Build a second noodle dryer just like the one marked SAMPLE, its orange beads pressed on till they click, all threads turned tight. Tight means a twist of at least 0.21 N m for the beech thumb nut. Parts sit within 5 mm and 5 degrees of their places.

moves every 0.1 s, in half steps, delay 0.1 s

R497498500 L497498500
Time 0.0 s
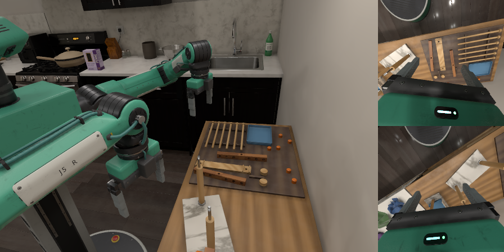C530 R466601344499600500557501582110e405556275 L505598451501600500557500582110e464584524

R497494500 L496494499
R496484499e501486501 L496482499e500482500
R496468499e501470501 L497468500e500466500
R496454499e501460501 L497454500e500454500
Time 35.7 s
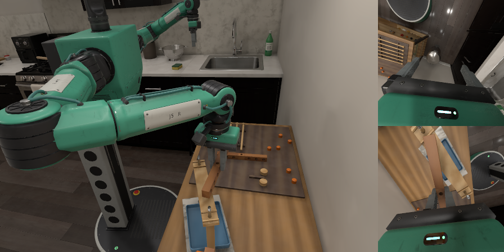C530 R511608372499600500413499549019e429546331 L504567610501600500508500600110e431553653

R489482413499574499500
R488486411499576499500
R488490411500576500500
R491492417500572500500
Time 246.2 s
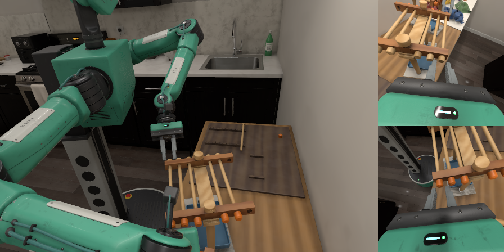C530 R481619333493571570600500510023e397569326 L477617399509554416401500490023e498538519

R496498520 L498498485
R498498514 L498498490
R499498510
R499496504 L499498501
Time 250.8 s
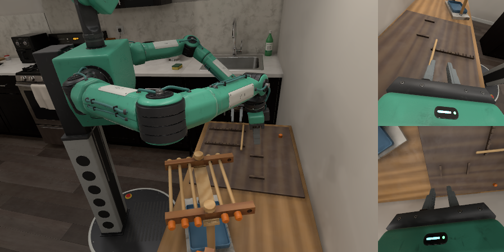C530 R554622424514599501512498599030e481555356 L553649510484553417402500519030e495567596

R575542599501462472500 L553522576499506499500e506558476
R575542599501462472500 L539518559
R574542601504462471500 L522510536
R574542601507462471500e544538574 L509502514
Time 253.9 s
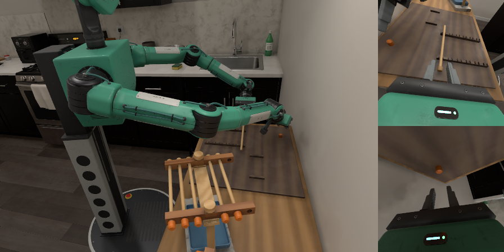C530 R606652494548571551428499570030e505590414 L565654526480552417403500523030e496579591

R497536500 L496534496
R497542500 L496538496
R496540502 L496530496
R494536500499500499500 L496520499
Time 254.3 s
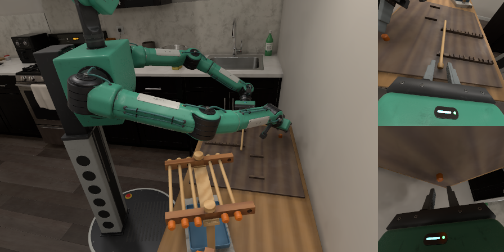C530 R606660495548571551428499570030e503597418 L564662526480552417403500523030e496585588

R494526500
R494516500
R496506499 L497498497
hold
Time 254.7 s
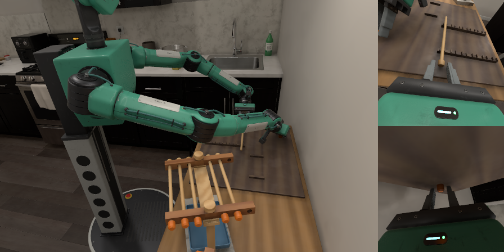C530 R606665495548572550428500570030e502599420 L564664526480552417403500523030e496586588

hold
R496496499500500500470 L496498499501500499470
hold
hold
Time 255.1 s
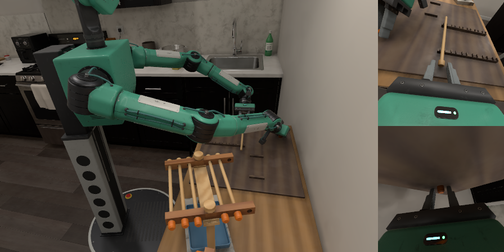C530 R606666495548572550428500570018e502599421 L564664526481553417403500523017e496586588

hold
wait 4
R496494499
hold
hold
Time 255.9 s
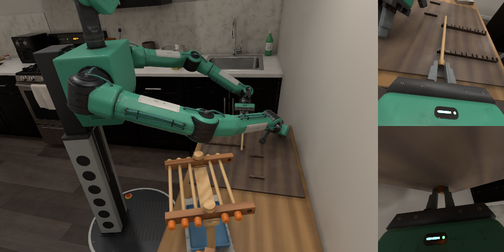C530 R606666495548572550428500570017e502599421 L564664526481553417403500523017e496586588

R494496498
hold
R496494499 L499494499
R494484498e504488501 L497484497
R492470491499504501500 L496472496
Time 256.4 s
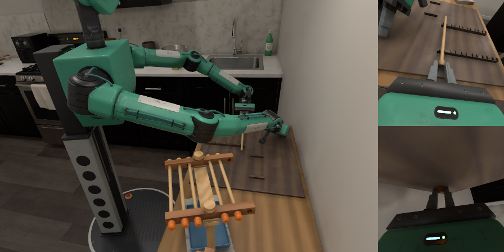C530 R606665495548572550428500570017e503598420 L564664526481553417403500523017e496585588

R487458472498510506500 L488460487500498500500
R477452453494516510500 L479454476500496500500
R464454423491526516500 L468452461500494500500e495456527
R455456401489536522500 L460454451500492500500e493452526
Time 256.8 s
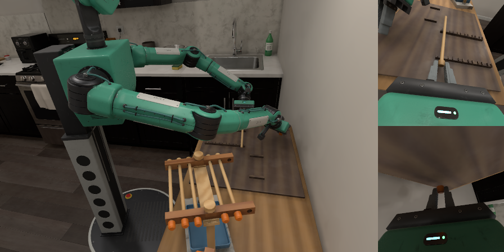C530 R603657488549576543435499576017e504587407 L562656522483553417402500521017e495577595

R448460387486542528500 L456456442500492500500
R445462381485542529500e492440434 L454458438499490501500
R443464380485544529500e485446436 L452458436499490501500
R443464380486544531500e482452442 L452458436500490500500
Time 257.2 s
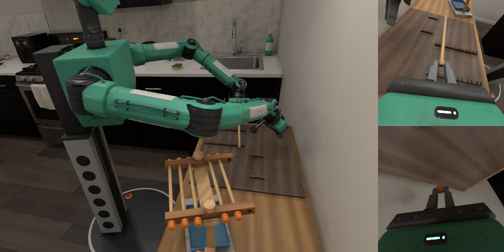C530 R592649465544587522461497592017e502573390 L553647510488553416401500514017e493568600

R442464379491544532500e480460442 L452458436500492500500
R441460380495544533500e475466443 L453458439500492500500
R439460385498546536500e474474445 L453460439500490500500
R440460387499546534500e471474448 L452458436500490500500e504482493
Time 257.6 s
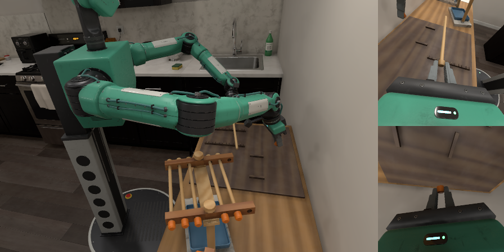C530 R580641440528596505493497600017e496565376 L543639497494553415400500507017e493559600

R438466386502544534500e469482448 L451464438500490500500e505476488
R440458387503544535500 L454458440499490499500e509460478
R440458390506544532500 L453458439500492500500e511462472
R438458392509546532500 L451460438500492500500e510468474
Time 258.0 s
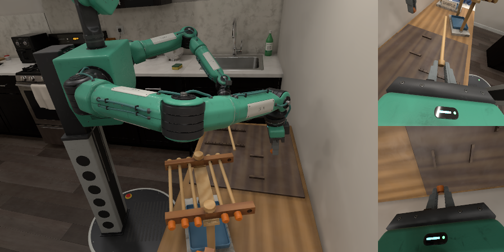C530 R567634416505600501526498596017e487560363 L534631483500553415400500500017e494552597

R440456393513546530500 L454458438500490500500e512466465
R441456394517544529500 L453460439499490501500e512464462
R441456394520544529500 L454462443499492499500
R443456396520546529500 L459466450499494499500
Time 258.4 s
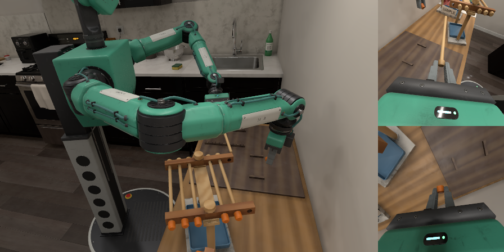C530 R555625394487598513557497582017e475559351 L524623470505553415400499493017e496544590

R443456399520544526500 L469472462500494500500
R445456400521544524500 L479480473
R447454400525544520500e444500461 L488490487500498500500
R450456399528544517500 L494496498
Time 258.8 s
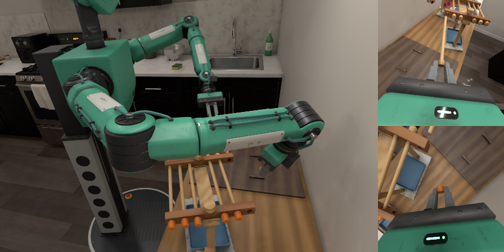C530 R544616372477591534581498559017e462560341 L518618462509553416401500489017e497540585

R450460399528544514500
R450470402528544514500 L497496503
R453488405528542511500
R460502416525536511500
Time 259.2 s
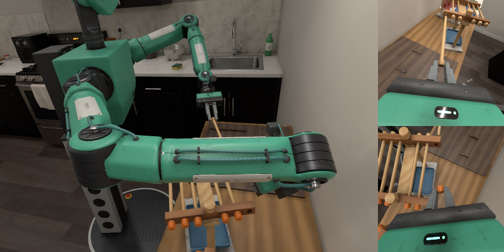C530 R533609351484579559596498529017e449563333 L518618462509553416401500489017e496539585

R469510435519528509500
R479512454513520506500
R487508478506512502500
hold
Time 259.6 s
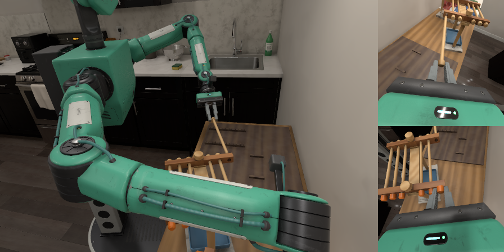C530 R528612338492570571599501510017e445565332 L518618462509553416401500489017e496540585

hold
hold
hold
hold
R499498504 L497498503
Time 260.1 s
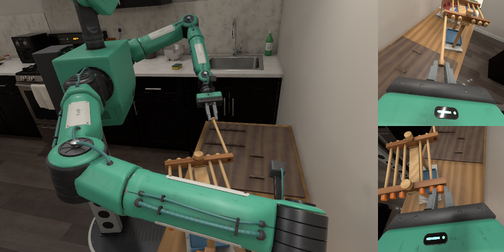C530 R528612338493570571600501510017e444565332 L518618462509553416401500489017e496540585

R500498506
hold
hold
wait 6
L498498496499500499500
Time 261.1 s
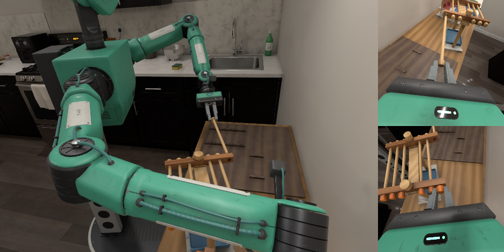C530 R528612338493570571600501510017e445565332 L518618462509553416401500489017e496540585

L501498487
L500498479
L500498476
L500498482
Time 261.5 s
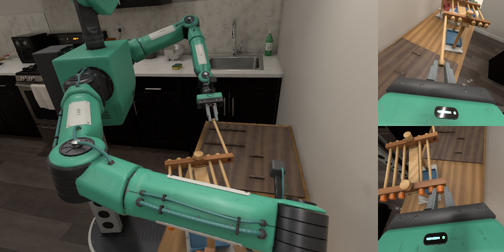C530 R528612338493570571600501510017e445565332 L519618458509553415401500489017e498540582

L501498490
hold
L499498501
hold
hold
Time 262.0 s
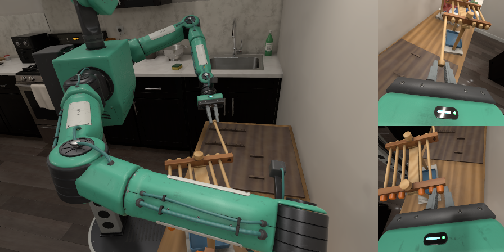C530 R528612338493570571600501510017e445565332 L519618456509553415401500489017e498540580

R497502503 L498498487
R498506506e509498502 L501498472
R498510506e509498502 L503498452
R498512506e511502502 L505498435
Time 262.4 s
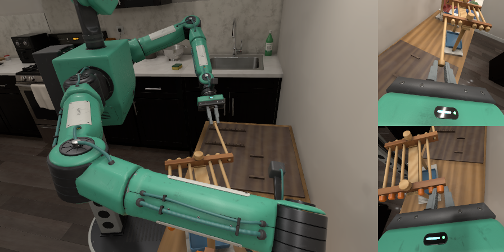C530 R528613339493570571600501510017e445565332 L520617452509553415401500489017e499540577

R498514506e509504502 L505498419
R498512506 L506496412
R498510509 L507498407
R498510509 L507498407499500499500
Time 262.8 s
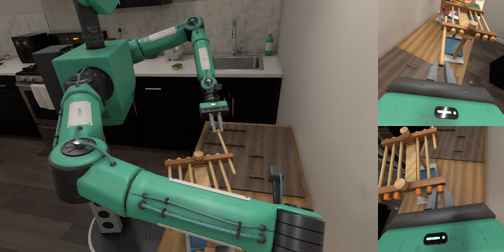C530 R528617340493570571600501510017e445565332 L522618432509553416401500489017e503540556

R498510509 L506498412
R496508507 L505496422
R496504507 L504496439
R496500507 L502496459
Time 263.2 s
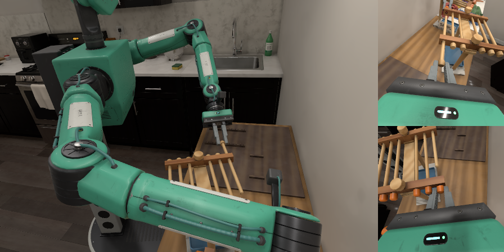C530 R528619340493570571600501510017e445566332 L523618416509552415401500490017e503541543

L500498482
R497498503
hold
hold
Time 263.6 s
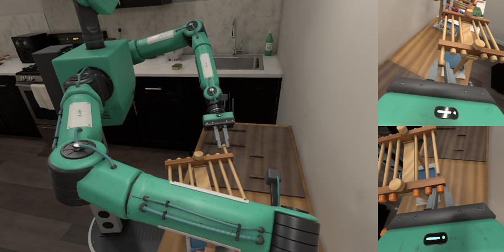C530 R528619341493570571600501510017e444566331 L523618412509552415401500489017e503542537

hold
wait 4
R496498504499498499500 L499496499
L500496494
L499496489501500501500
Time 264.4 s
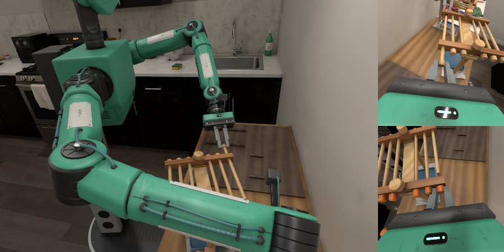C530 R528620341492570571599500510017e444566331 L524617412509552415401500490017e503542536

L499496486
L501496484
L499496486
L501496490
